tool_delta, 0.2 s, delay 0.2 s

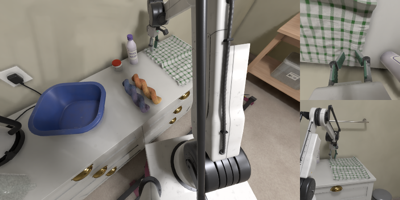R 27 514 747, 0 100 0, -58 0 -81, 35. Camera 1386, 0 86 52, 100 0 0

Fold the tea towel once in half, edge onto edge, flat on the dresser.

R503490499500500532500
